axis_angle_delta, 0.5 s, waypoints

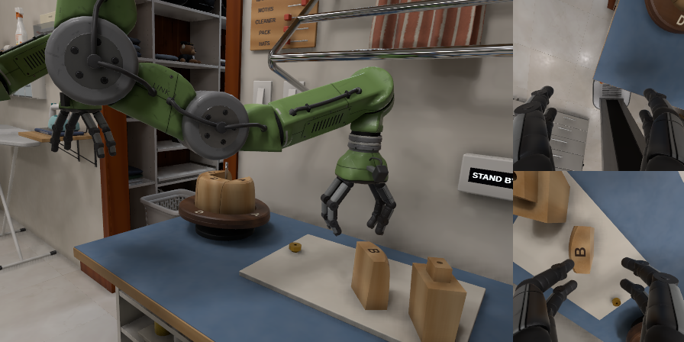R 399 -482 156, 0 2 -100, -51 86 1, 68, tips 18 -43 146, 18 42 147, -18 42 147, -18 -42 147. L 350 169 251, 0 0 -100, 0 -100 0, 126, tips 18 74 147, 18 -74 147, -18 -74 147, -18 74 147. Base. Camera -302 -556 403, 90 37 -21, 39 -92 4

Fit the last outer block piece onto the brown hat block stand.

right position: -0.4 -4.3 -1.7; rotation: -0.21 0.03 -0.98 4.1; gripper: 6.8; thumb: 0.0 0.0 0.0; index: 0.0 0.0 0.0; middle: 0.0 0.0 0.0; ring: 0.0 0.0 0.0
left position: 0.0 0.0 0.0; rotation: 0.91 -0.41 -0.03 0.1
base: 0.0 0.0 0.0
